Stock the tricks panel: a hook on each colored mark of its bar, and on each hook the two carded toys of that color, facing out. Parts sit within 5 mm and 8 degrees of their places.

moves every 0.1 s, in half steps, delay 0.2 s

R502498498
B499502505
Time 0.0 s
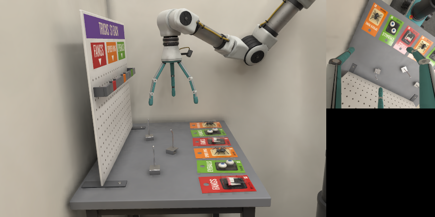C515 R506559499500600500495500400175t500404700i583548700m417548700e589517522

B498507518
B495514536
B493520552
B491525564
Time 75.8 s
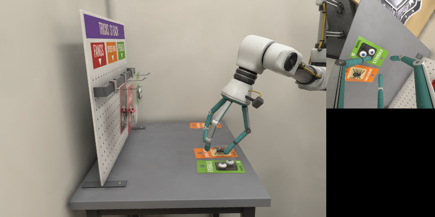C515 R534580429466594500407466510068t500460699i535520699m465520699e634539471

R533504490500500468500
R523502494501500480500
hold
R506498498
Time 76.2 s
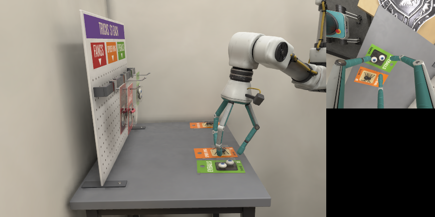C515 R541582427484599500402484510068t500460699i535520699m465520699e629539465

hold
hold
hold
R498510498498500494500
R494522498499500488500
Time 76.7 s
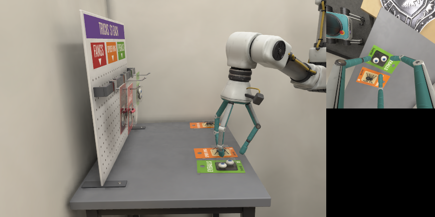C515 R541582427486599501402486510068t500460699i535520699m465520699e629539464

R492538499499500482500
R492546499499500480500
R496548500499500482500
R498540500499500486500
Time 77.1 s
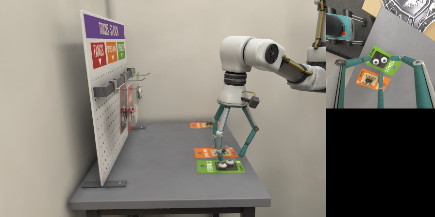C515 R541586427492600500401492510068t500460699i535520699m465520699e627539463

R500528498
hold
R502504498
hold
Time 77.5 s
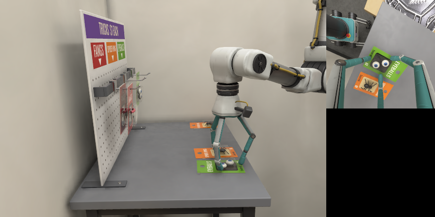C515 R540592427500600500401500511068t500460699i535520699m465520699e623538462

hold
Rt500505500i496498500m504498500
hold
Rt500505500i496498500m504498500
Rt500505500i496497500m504498500
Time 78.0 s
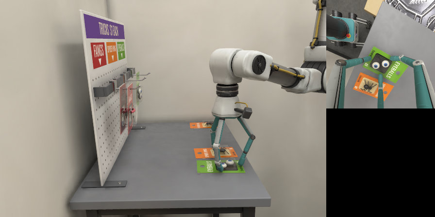C515 R540592427500600500401500510064t500462699i533519699m467519699e623538462

Ri496497500m504497500
Rt500503499i496497499m505497499
Rt500506498i491496498m509495498
hold
R500486504500500504500t500507499i490496498m510495498
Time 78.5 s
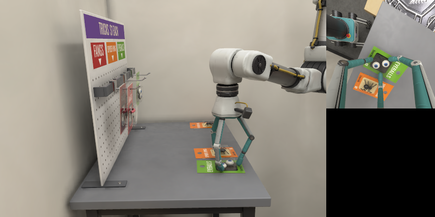C515 R540592427500600500401500510055t500467699i530517699m470517699e623538462

R497466514499500514500
R490446533496498526500
R482432559491496537500t500505499i490495498e545508569
R472428582489494545500e555506592
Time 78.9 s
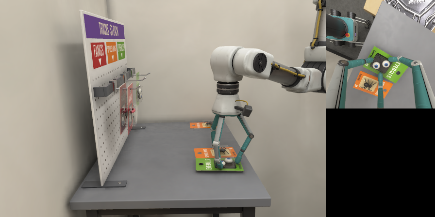C515 R539589429495600499401495510053t500469699i529517699m470517699e625538464

R463430602486492549500e560502609
R458434609486490549500e564496611
R456438611488490551500e568490611
R454444611490492551500
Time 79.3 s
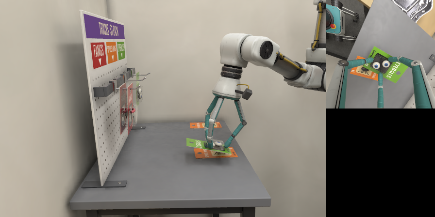C515 R533580440474596493404475508053t500469699i529517699m470517699e631539474

R454450609492492552500
R454456605494494554500m511496498
R457462601498496554500
R457466597500500554500
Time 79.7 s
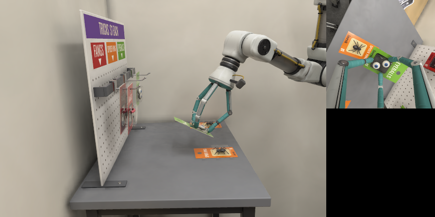C515 R523570458448584485415448506053t500469699i529517699m471517699e644537494

R457470593500502554500
R457474589502502554500
R460478585504504554500
R460478579506506555500
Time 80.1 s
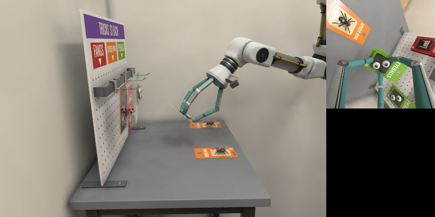C515 R514565473427566484432427507053t500469699i529517699m471517699e655533502

R463480573506508555500
R463478569508510553500
R463480565510510553500
R463478562510512553500
